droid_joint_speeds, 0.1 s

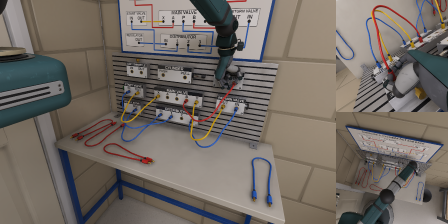R joints 21 65 54 45 -133, 721 -297 277, 40 -63 -66, -12 68 -72, 0, tips 22 36 104, 18 57 108, 6 44 63. Torso joints 788. Camera -59 -391 466, 81 43 -39, 47 -88 2

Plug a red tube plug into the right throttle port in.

[0.02, -0.06, 0.13, -0.05, 0.01, 1.00, 0.000, 0.000, 0.000, 0.000, 0.000, 0.000, 0.000, 0.000, 0.000, 0.000]
